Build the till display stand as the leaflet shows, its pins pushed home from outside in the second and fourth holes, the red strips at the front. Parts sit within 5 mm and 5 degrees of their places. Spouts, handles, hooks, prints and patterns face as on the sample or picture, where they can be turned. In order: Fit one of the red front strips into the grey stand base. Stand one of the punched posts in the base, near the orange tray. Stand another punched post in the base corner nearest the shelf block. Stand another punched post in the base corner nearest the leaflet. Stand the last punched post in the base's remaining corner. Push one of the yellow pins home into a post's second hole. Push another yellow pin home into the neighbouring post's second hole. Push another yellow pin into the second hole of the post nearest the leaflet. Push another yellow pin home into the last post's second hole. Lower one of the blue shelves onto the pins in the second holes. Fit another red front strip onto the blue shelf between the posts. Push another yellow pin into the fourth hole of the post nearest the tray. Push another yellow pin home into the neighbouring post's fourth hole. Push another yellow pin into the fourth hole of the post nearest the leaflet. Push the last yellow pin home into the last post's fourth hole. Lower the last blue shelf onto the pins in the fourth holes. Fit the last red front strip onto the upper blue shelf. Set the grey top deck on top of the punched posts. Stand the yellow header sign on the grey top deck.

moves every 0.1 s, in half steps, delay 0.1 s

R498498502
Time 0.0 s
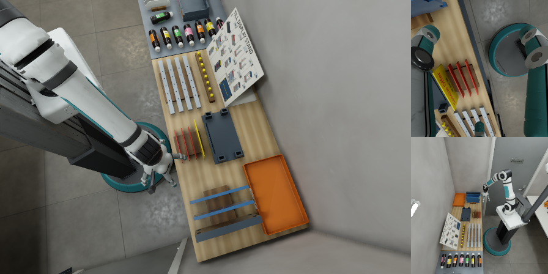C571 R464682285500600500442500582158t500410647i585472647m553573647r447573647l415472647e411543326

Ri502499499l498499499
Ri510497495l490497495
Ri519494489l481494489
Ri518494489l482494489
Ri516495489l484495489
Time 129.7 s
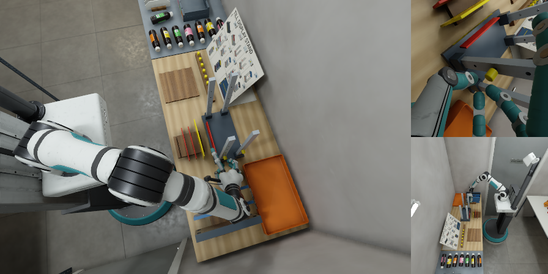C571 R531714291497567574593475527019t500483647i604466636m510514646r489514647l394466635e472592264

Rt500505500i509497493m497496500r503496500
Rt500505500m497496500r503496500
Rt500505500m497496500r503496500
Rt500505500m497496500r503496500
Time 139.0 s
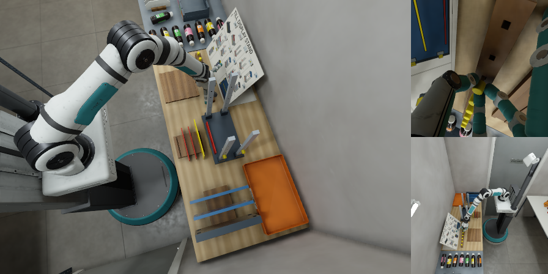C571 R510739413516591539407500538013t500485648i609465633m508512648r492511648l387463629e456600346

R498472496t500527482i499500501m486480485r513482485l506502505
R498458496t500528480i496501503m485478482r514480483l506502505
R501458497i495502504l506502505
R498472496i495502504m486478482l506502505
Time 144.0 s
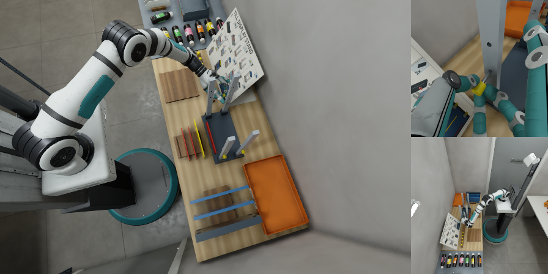C571 R530714379572542444442580484010t500487646i591470645m507510646r493510646l412471645e446611358

R506500486
R507500483
R508500476501500502500
R508500471502500504500
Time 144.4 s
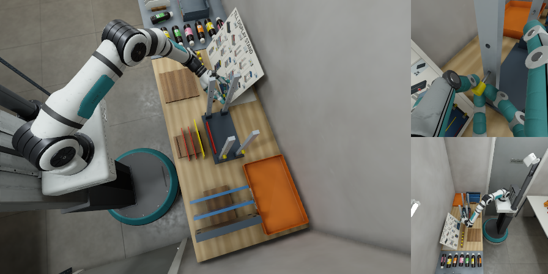C571 R530714378572542445442580484009t500487646i591470645m507510646r493510646l412471645e447611358

R508500469
R508500471504500503500t500521486m491483489r510485488
R503500480505498502500t500508496m497494497r504495497
R501500488505494502500t500500499m501500500r500501500
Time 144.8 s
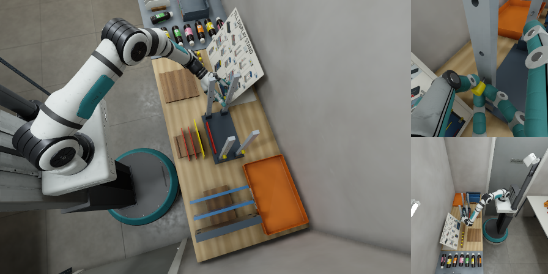C571 R531714374571544445440579485010t500486646i591470645m507510646r493510646l412471645e448608356

R498500496505492502500t500500499m501500500
R498498505508492503500t500500499m501501500
R496496518508492503500m501501500r500501499
R492494529507490501500t500498500i503499499m502502500r498503500l497499499
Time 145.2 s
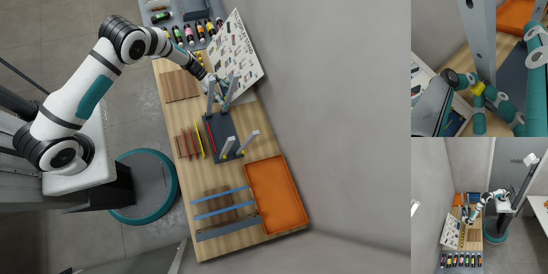C571 R531714374573547450440579485014t500484647i591470645m508512646r492511647l412471645e447604355

R491492530505490502500r497503500
R492492524505492502500t500498500m502501499
Rm501500499r499501500
R498498501i503499498l496499498
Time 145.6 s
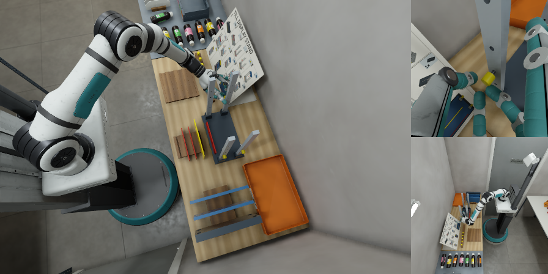C571 R530713381576550457440578485019t500482647i594469644m510515646r490514646l409470644e445602356

Rt500502500i519494485m500500501r501499500l478493485
Rt500505500m498497501r503496500
hold
Rt500505500m497496500r503496500
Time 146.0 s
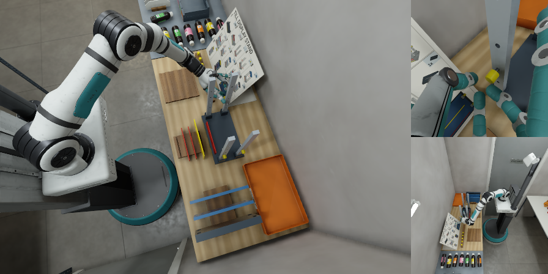C571 R530714381576550458440578485018t500484646i607465634m510514647r490513647l392465633e445602356

Rt500505500m497495500r503496500
Rt500505500m497495500r503496500
Rt500505500m496495500r503496500
Rt500505500m495494501r504495502
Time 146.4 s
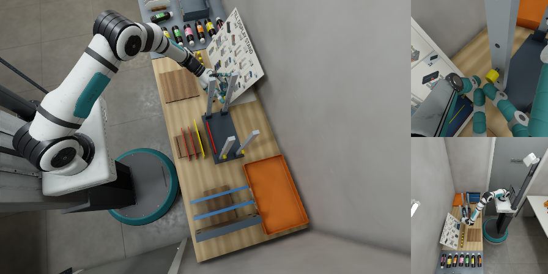C571 R530714381576550458440578485006t500490647i613463629m508510647r493509647l387463629e445602356

Rt500502500m495494501r505495502
Rt500508496i498501502m493492494r507492494l501501501
R500498496t500518488i496502504m487484486r514484487l504502503
R502498487t500521486i494502505m485483485r515483485l507502506
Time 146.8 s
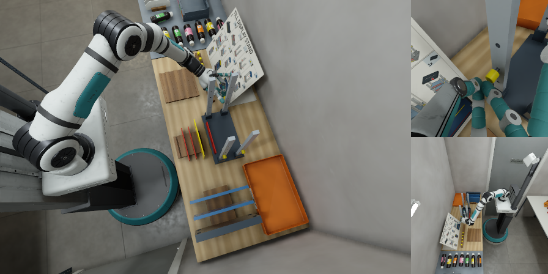C571 R530714381576550458440578485000t500494647i612463629m506505650r494505650l387463629e445602356

R503498480t500513492i494502505m489488491r511488491l506502505
R503498476t500505497i494502505m493494496r507494496l506502505
R505498470t500501499i494502505m497497498r505498498l506502505
R507498465t500501499i494502504r506497497l506502504
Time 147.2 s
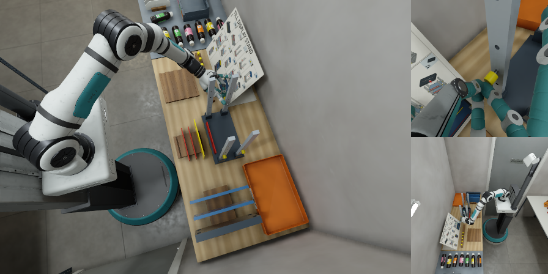C571 R530714380576550459440579485000t500496646i606466635m504506649r493505650l395466635e446601355

R508498467i494502504
R505500475t500502498m500497498l501500500
R504500482t500502498i499500500r508498497l501500500
R500500500t500499499i504499498m505500500r507501497l497499498
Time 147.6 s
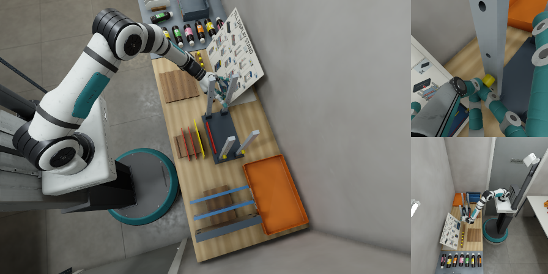C571 R531713376576550459440579485000t500494646i599468640m498506647r488503650l400468639e447599354

R497500515t500495500i510497493m508504501r504505498l491497494
R494500519t500492500i511496491m510506500r501508497l488496491
R493498517i509497492r498506498l491497492
R494496510r499505499
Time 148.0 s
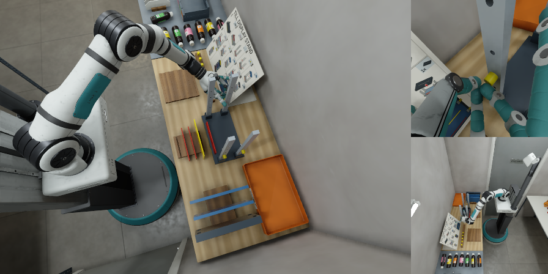C571 R531714378576550458440578485006t500489646i607465634m506509647r491507647l392465633e446601355

Rt500499501m502501501l497499497
Rm500500501r501501501l498499498
Rt500501500m499499500r501500500
R498496501t500497500m501502500r499503500l496499496
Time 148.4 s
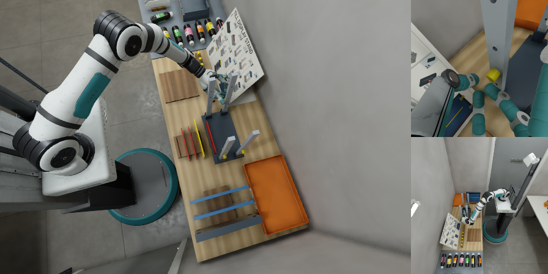C571 R530714380576550458440578485014t500485647i612464629m510512647r490511647l390464632e446601356

R495484512508504507500t500494500m503505500r497505500
R489472526518508513500t500493500m504506500r496506500
R478462550524508517500
R468464569527508522500m501502500r499502500
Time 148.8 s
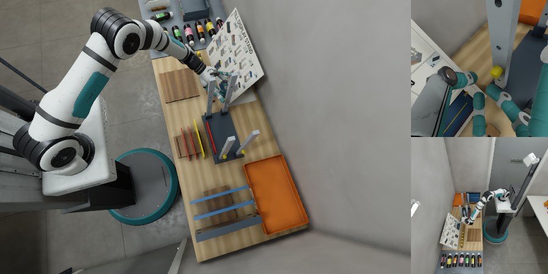C571 R529711383572556459436576492023t500480646i612464629m511515647r488515647l390464632e445598355

R469474575532510531500
R476490567536512535500
R481504546541508535500
R483514529543504534500
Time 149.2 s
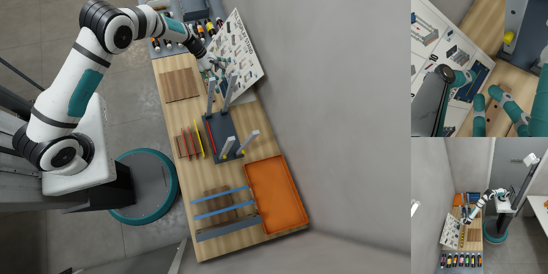C571 R523707399556577470422561513027t500478646i612464629m513517647r487517647l390464632e443593354

R479520520544500533500
R474526520547498530500
R471532522545498526500
R470536525542498523500
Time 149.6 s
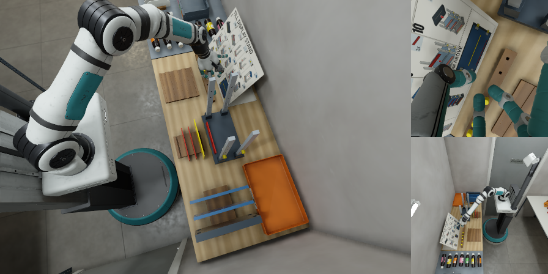C571 R518712407535594498411534529027t500478646i612463629m513517647r487517647l390464632e446587348

R472540528537498519500
R476544528531500516500
R478546527526502511500
R479546529525502509500
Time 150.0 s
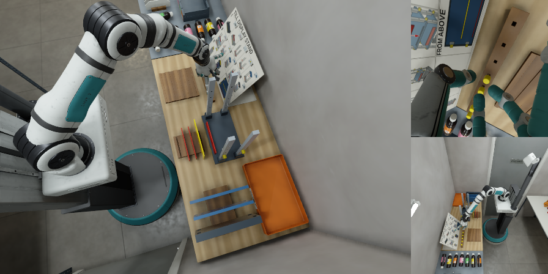C571 R512720414521595523407512535027t500478646i612463629m513517647r487517647l390464632e449589346

R481548528522504507500
R485546528517504507500
R490528516
R496508505
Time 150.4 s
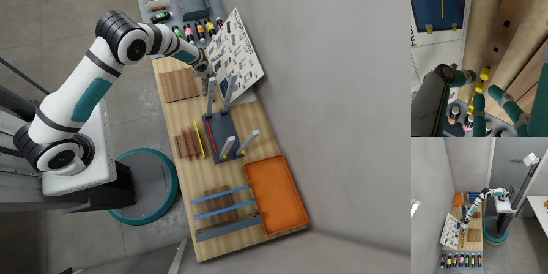C571 R508731422517591537408501538027t500478646i612463629m513517647r487517647l390464632e452596348

R498498496502500499500
hold
hold
R500504500
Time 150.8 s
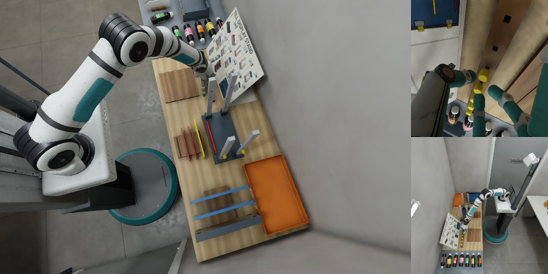C571 R507732422516591539408500538027t500478646i612463629m513517647r487517647l390464632e452598349

R500514500501500502500
R499524498
R499528498t500501500m499498500r501499500l497499497
R499520498t500504500m497495500r503496500
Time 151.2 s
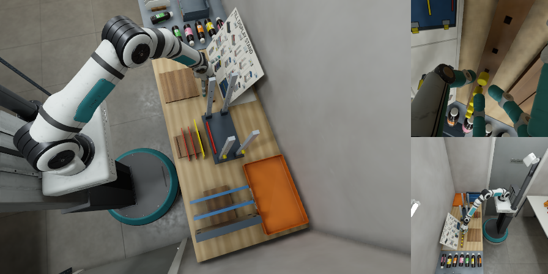C571 R508735423516591539408499538027t500478646i612463629m513517647r487517647l390464632e453600349

R499510498t500504500
Rt500504501m496495500r504496500
Rt500504501m496495500r504496500
Rt500505500m496495500r503496500
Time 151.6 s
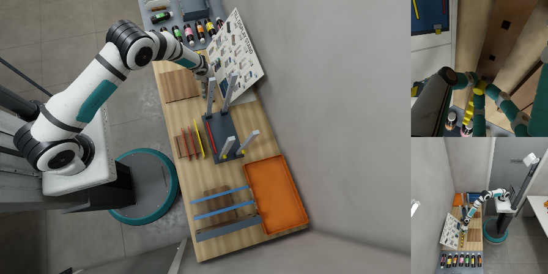C571 R508739423516591539408499538016t500483647i612463629m509512647r490513647l390464632e453603350

Rt500502499m499499499r503495499
R498494496t500503499m498497498r501498499
R498488496t500513493i498501502m492489493r506492494l499500499
R498470496t500523486i495502504m488482487r511485488l502501502
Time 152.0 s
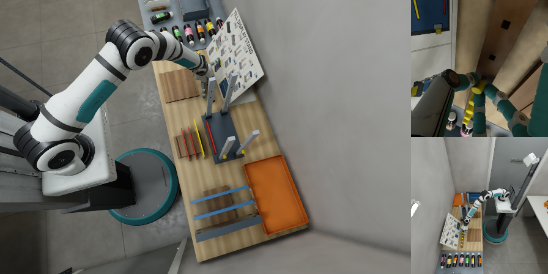C571 R508738423516591539408499538012t500484648i612464629m508511648r492511647l390464632e453602350

R498456496i494502505l505502504
R499460498i494502505l506502505
R498474496i494502505l506502505
R499486498i494502504l506502505
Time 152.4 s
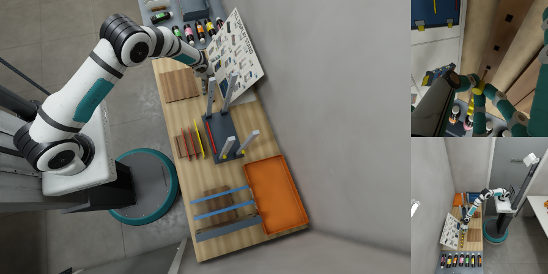C571 R508732423516591539408499538010t500486647i607466634m507510647r493510646l394466636e452598349

Ri494502504l504501503
Ri494502504
Ri493502504
R496494493i493502504
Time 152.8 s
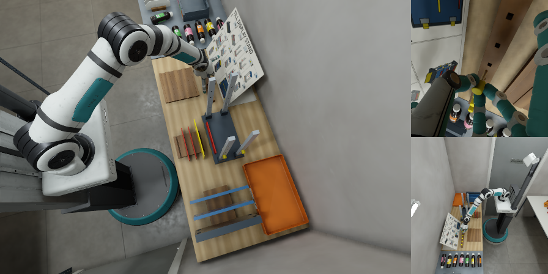C571 R508730423516591539408499538010t500486647i600468639m507510647r493510646l399468640e452597348

R491482478489494501500i494502503
R484470461477488503500i495501503l501500500
R482468453468488503500t500522486i496501502m489482487
R487474453462488500500t500524483i497501502m487480485r512483487
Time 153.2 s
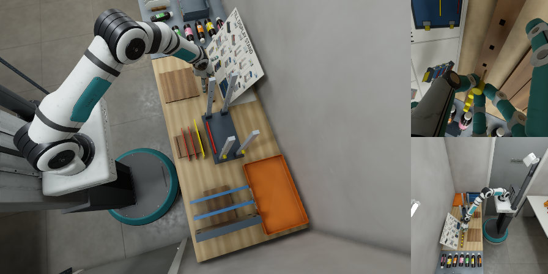C571 R505726417512595529406502533010t500486647i592470644m507510647r493510646l401468640e450591347

R488478452455490496500t500528479m485477481r514480483l504501502
R485478449450492490500l506502503
R481478447448492482500t500527480l506502503
R479478446450494477500l505502503
